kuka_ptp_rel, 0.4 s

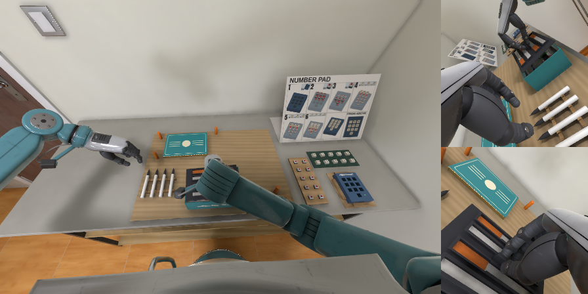R joints 31 4 -61 120 -9 -110 57, 375 6 920, 1 0 -100, 100 0 1, 1, tips 15 38 124, 24 53 125, 6 55 124. L joints 38 58 -32 94 108 -77 -69, 436 275 953, 2 -20 -98, -7 98 -20, 17, tips 15 -25 125, 15 -70 125, 6 -43 74. Torso joints 342. Base. Camera 132 -4 1392, 62 -4 -78, -6 -100 0

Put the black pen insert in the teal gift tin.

R: PTP_REL {A1 -0.27, A2 -0.36, A3 -1.24, A4 -0.65, A5 -2.32, A6 -0.32, A7 1.29}
R: GRIP(0.0)
L: GRIP(16.9)
